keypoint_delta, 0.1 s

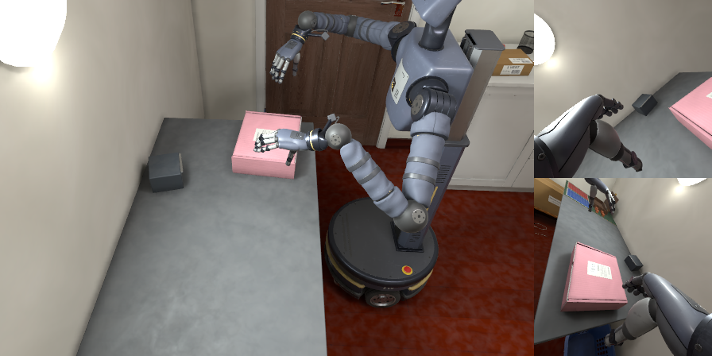R 88 860 1445, -11 98 -14, -61 -17 -77, 91, tips 14 -6 125, 21 100 126, 4 99 126, -12 99 122, -27 99 105. L 29 849 969, -48 87 12, 84 50 -21, 96, tips 15 9 124, 21 -103 125, 4 -103 125, -13 -103 122, -28 -100 105. Base. Camera 1879, 1 70 71, 100 -1 0

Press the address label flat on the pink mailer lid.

R515494522505502499485497504t501497499i500503500m500503500r500504500l500502498 L499498498500500500500500500t500502499i500499499m500498500r500498500l499497498 B500500500
